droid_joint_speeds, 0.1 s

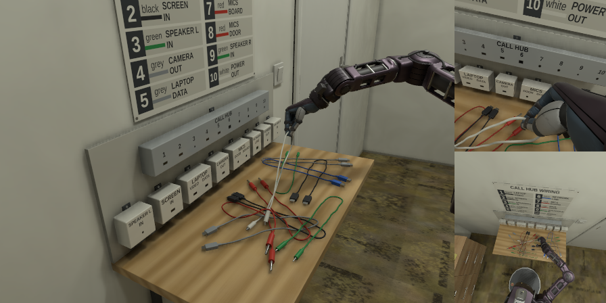R joints 109 29 -103 98 76 -46 86, 565 40 1058, -2 49 -87, 100 6 1, 0, tips 12 37 104, 14 44 105, 5 38 53, -9 36 47, -18 35 42. Torso joints 625. Base. Camera -29 822 1422, 69 -61 -40, -68 -73 -5

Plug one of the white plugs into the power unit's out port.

[0.24, 0.02, 0.18, -0.02, 0.11, -0.28, 0.24, 1.00, 0.000, 0.000, 0.000, 0.000, 0.000, 0.000, 0.000, 0.000, 0.000, 0.000, 0.000, 0.000, 0.000, 0.000, 0.000, 0.000, 0.000, 0.000, 0.00]
